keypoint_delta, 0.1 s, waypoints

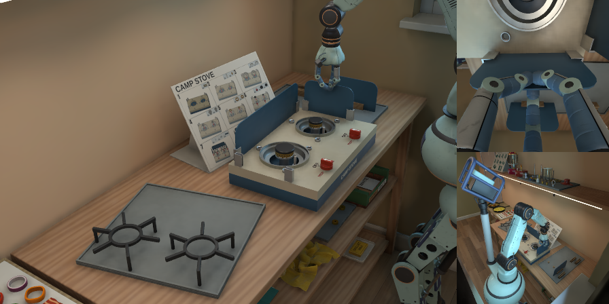R 318 707 1686, 1 100 2, -44 -1 90, 0, tips 0 -7 146, 6 3 146, -9 5 146. Base. Camera 1714, -2 49 87, 100 4 0

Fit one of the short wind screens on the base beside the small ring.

R498500500506501493499501505t499514492i481489486m520489486 B500500500
